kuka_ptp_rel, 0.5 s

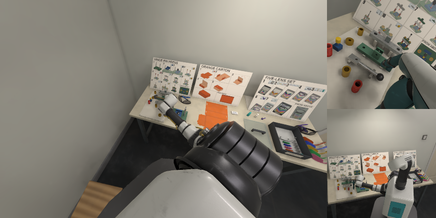R joints 8 24 79 -1 -54 59, 496 -464 69, 20 10 -97, 63 -77 5, 96, tips 15 -12 123, 24 105 125, 6 105 126, -10 40 66, -22 39 59. Torso joints 454. Base. Head -41 51. Camera 48 -55 763, 47 -41 -78, -66 -75 0

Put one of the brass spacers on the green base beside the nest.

PTP_REL {A1 2.43, A2 -2.14, A3 -2.91, A4 -3.47, A5 -0.28, A6 4.10}
SET_thumb({thumb_x -0.1, thumb_y 2.2, thumb_z 1.1})
SET_index({index_x -0.1, index_y -2.7, index_z 1.0})
SET_middle({middle_x 0.1, middle_y -2.3, middle_z 0.0})
